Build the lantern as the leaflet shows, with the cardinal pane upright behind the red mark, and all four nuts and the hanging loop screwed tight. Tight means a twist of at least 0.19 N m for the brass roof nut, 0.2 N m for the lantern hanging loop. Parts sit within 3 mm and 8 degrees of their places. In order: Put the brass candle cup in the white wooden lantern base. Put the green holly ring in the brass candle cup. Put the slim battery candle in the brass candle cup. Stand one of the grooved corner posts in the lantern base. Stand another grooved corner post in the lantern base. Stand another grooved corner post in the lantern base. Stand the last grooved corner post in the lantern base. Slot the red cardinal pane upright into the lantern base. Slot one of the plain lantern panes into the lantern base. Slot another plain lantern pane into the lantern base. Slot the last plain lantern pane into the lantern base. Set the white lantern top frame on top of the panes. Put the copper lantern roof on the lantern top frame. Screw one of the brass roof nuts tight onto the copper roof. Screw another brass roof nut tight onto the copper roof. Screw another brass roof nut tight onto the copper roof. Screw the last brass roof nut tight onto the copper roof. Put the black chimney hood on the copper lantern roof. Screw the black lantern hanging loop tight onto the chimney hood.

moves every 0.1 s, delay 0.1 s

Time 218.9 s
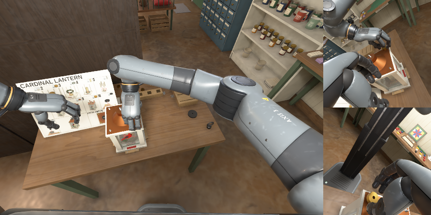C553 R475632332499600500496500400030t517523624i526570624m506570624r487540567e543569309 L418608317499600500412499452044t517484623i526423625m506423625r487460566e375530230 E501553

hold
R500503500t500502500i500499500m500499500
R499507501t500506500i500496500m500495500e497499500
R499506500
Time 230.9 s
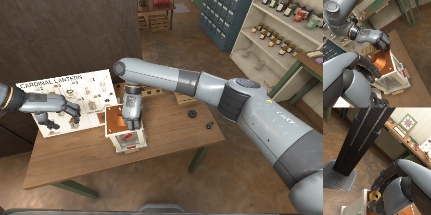C553 R475635332500600500464500407017t516530623i525563625m506563624r487540565e552573309 L418608317499600500412500452044t517484623i526423625m506423625r487460566e375530230 E501553

R501500499500555501500i500494498r500500497
R500501499500556501500t501512497i499492498m500495498r500500497
R499501499500553501500t501513496i499491497m500493497
R499501500500551500500t502514496r500500497
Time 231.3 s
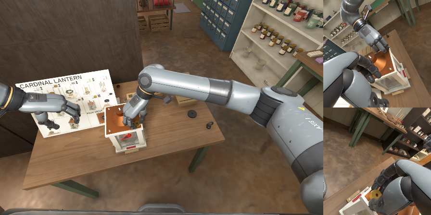C553 R475635333500600500407501462016t516531623i525563625m506564624r487540562e573576305 L418608317499600500412499452044t517484623i526423625m506423625r487460566e375530230 E501553

R499501500500549500500r500500497
R499501500501547501500
R499501501501548501500m500494498r500501497
R499501501500552500500
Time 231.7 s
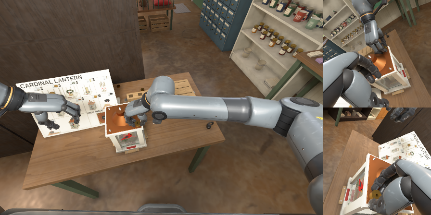C553 R475635332501600500406501533015t516531623i525563624m506563624r487541559e582582298 L418608317499600500412499452044t517484623i526423625m506423625r487460566e375530230 E501553

R499501501501555500500
R499502502501557500500
R500502502501557500500r500502499
R500501502501557499500e453527490
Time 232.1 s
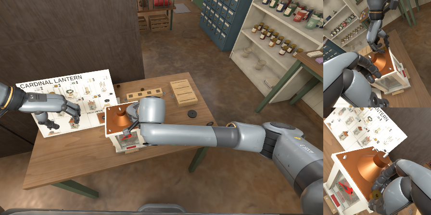C553 R475635332500600499461500592015t516531623i525563624m506563624r487542557e572598291 L418608318499600500412499452044t517484623i526423625m506423625r487460566e375531230 E501553

R500501503500554498500
R501502502500545498500
R501501502500532499500
R501501501500516499500
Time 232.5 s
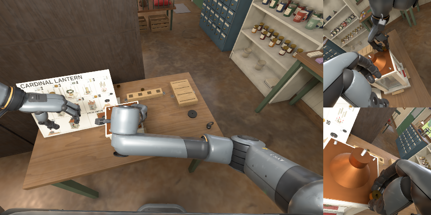C553 R475635332500600499526501597015t516530623i525562624m506563624r486543556e555605287 L418608318499600500412499452044t517484623i526423625m506423625r487460566e375530230 E501553

hold
hold
hold
R501500502500498499500t502509498i500496499m500497499
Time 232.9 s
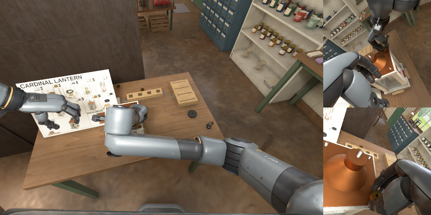C553 R475635332500600499529501596015t516530623i525562624m506563624r486543556e553606287 L418608317499600500412499452044t517484623i526423625m506423625r487460566e375530230 E501553

R501499502500494499500t500502500i500499500m500499500e507496506
R501496501500481499500t500499500i500501500m500501500
R501494501500466500500t500499500i500502500m500502500
R501494501500455500500t500499500i500502500m500502500
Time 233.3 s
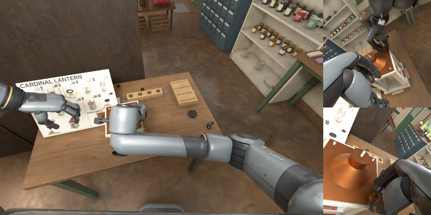C553 R475634333501600500502500600020t516527624i525563624m506564624r486543556e561603289 L418608317499600500412500452044t517484623i526423625m506423625r487460566e375530230 E501553

R502496500500449500500t500499499i500503500m500503500e546477510
R502497499500446500500t499496499i500505500m500505500r500499503
R501499499500445500500t500496499i500505500r500498506
R500499500499446500500t500497500r500497506
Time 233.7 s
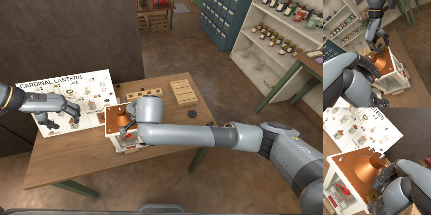C553 R475633332502600501431501572028t516524623i525568624m506568624r487542559e578592294 L418608317499600500412499452044t517484623i526423625m506423625r487460566e375530230 E501553

R500499500499446501500i500502500r500498507
R500499500499448501500m500501500
R501499500499450501500r500500504
R501499501499451501500
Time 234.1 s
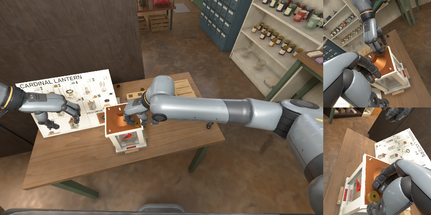C553 R475633332501600501400501504030t516523624i526570624m506570624r487540566e581576302 L418608317499600500412499452044t517484623i526423625m506423625r487460566e375530230 E501553

R500498500500451501500
R499498499499449501500
R499498499499447500500
R498498499499446500500
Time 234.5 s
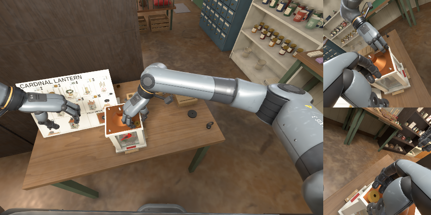C553 R475632333500600501424500435030t516523624i526570624m506570624r487540567e567573307 L418608317499600500412499452044t517484623i526423625m506423625r487460566e375530230 E501553

R499499499499445500500
R499499499499450500500
R499498499500459500500
R500498499500473499500
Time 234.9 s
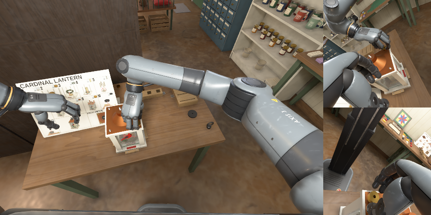C553 R475632332499600500490500400030t516523624i526570624m506570624r487540567e547570309 L418608317499600500412499452044t517484623i526423625m506423625r487460566e375530230 E501553

R501499499500488499500
hold
hold
R500501500t500501500
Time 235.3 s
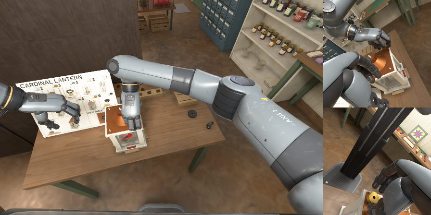C553 R475632332499600500496500400030t516523624i526570624m506570624r487540567e543569309 L418608317499600500412499452044t517484623i526423625m506423625r487460566e375530230 E501553

R499504499t500505500i500496500m500496500
R499507499
R500506500t500505500i500496500m500496500e499499500
R501503500500501500500t500504500i500496500m500496500
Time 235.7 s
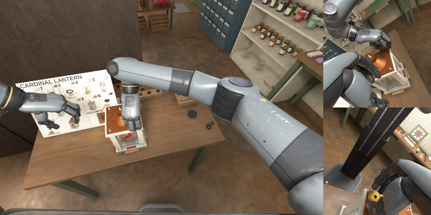C553 R475634332499600500496500400023t516527624i525566624m506566624r487540567e542570309 L418608317499600500412499452044t517484623i526423625m506423625r487460566e375530230 E501553

R501501500500503500500t500499500i500496500m500496500
R501501499500505500500i500496500m500496500
R500500499500510500500i500496500m500501500
R500500500500519500500i500495500m500501500
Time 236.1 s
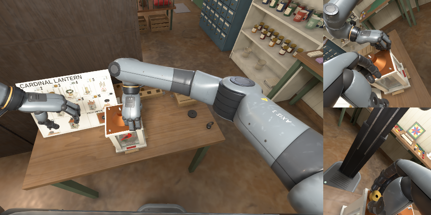C553 R475634332500600500487500401020t516526624i525562625m506563625r487540567e545570309 L418608317499600500412499452044t517484623i526423625m506423625r487460566e375531230 E501553

R500500501500535500500t501503500i500499500m500499500
R500501501500549501500t501508498i500498499m500496499r500500498e550507498
R501501501500555501500t501512497i500496498m500494498r500500497
R501501500500556500500t501514496i499493497m500493497
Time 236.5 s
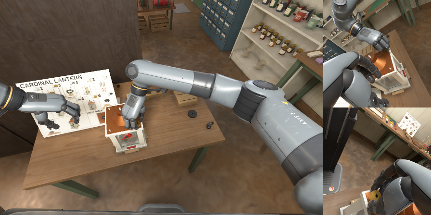C553 R475635332500600500430500429017t516529623i525562625m506563624r487540565e563573308 L418608317499600500412500452044t517484623i526423625m506423625r487460566e375531230 E501553

R500501500500553500500t502513496i499491497m500492497r500500497
R499500500500550501500r500500497e538511484
R500500501501549501500e530521480
R500500501501549501500m500494498r500500497
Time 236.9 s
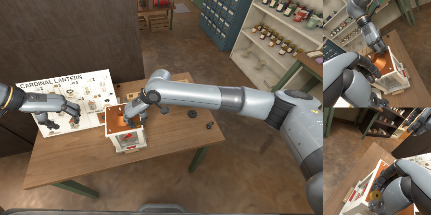C553 R475635332501600500400501498016t517530623i525562624m506562624r487540562e580578301 L418608317499600500412500452044t517484623i526423625m506423625r487460566e375530230 E501553

R500501501501551501500
R500501501501553500500
R500501501501556500500r500501497
R500501502501557500500
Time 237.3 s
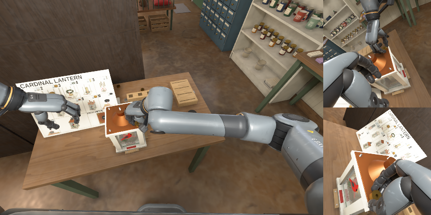C553 R475635332500600499428501570016t517530623i525562624m506562624r487541559e579593293 L418608317499600500412499452044t517484623i526423625m506423625r487460566e375530230 E501553

R500501502501557500500
R500501502500557499500e453524491
R501501502500552499500i499493498r500501499e452514496
R501501501501543498500
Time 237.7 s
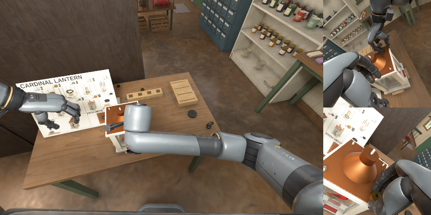C553 R475636333499600499510501600016t517529623i525561624m506561624r487542557e562604288 L418608317499600500412499452044t517484623i526423625m506423625r487460566e375530230 E501553

R501501501500530498500
R501501500500515499500
hold
Rt501512497i500495498m500496498r500501500
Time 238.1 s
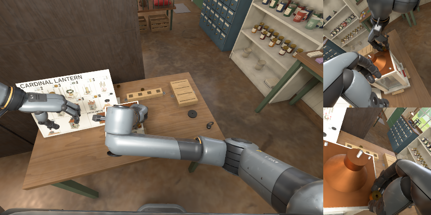C553 R475636333500600500530500595016t517529623i525561624m506561624r486542556e553606286 L418608317499600500412499452044t517484623i526423625m506423625r487460566e375530230 E501553

Rt501510498
R501500500500499499500t501506499i500497499m500498499
R501499500500497499500t500501500i500499500m500499500r500499500
R501497500500488500500t500499500i500501500m500501500r500499500
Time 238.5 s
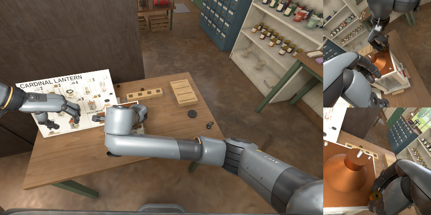C553 R475635332501600500528500596017t517528623i525562624m506562624r486543556e553606286 L418608317499600500412500452044t517484623i526423625m506423625r487460566e375530230 E501553

R501494500500474500500t500499500i500501500m500501500e527491509
R501492500500462500500t500498500i500502500m500502500e538485512
R501494499499453500500t500498500i500503500m500503500e544481510
R500497499499448501500t500496499i500504500m500504500e545478508
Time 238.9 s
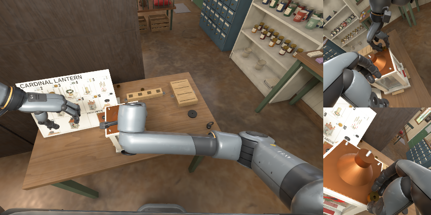C553 R475633332502600500466501594023t517525623i525564624m506565624r486542556e567600291 L418608317499600500412500452044t517484623i526423625m506423625r487460566e375531230 E501553

R500499499499446501500t500497500i501506500m500505500r500499503
R500499499500446501500t500499500m500504500r500499505
R500498499500446501500r500498507
R500498500499447501500r500499506
